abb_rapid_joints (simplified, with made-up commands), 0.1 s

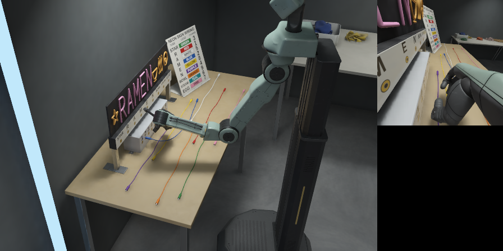R joints 0 22 84 -48 -103 121, 641 -174 927, 39 -28 -88, -56 -83 2, 16, tips 22 32 129, 23 81 131, 8 53 89, -13 48 79. Torso joints 705. Base. Camera 323 1687 2305, 7 -81 -59, -100 -9 0
MoveAbsJ [-0.2,21.9,84.4,-47.9,-102.6,121.2], v10, fine, tool0;
g_MoveTo 16.4;
Set_thumb [21.9,31.6,129.1];
Set_index [22.8,81.3,130.8];
Set_middle [8.2,52.8,89.0];
Set_ring [-13.0,48.1,79.5];
Set_torso [705.1];
Set_base [0.0,0.0,0.0];

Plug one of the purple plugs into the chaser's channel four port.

MoveAbsJ [3.4,22.9,81.8,-48.4,-104.2,125.7], v300, fine, tool0;
Set_thumb [21.7,31.6,129.1];
Set_index [22.4,81.3,130.7];
Set_middle [8.2,52.8,89.1];
Set_ring [-13.0,48.1,79.6];
